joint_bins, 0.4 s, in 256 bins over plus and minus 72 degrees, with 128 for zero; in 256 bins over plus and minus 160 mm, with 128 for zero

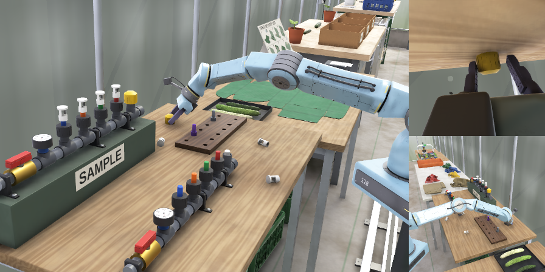R joints 41 76 -39 43 65 61 89, 608 -593 21, 62 -15 -77, 25 97 0, 48. Torso joints 513. Base. Camera 1078 882 571, -35 -86 -37, -93 36 5

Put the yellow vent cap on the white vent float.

128 128 128 128 128 128 128 110 128 128 128 128
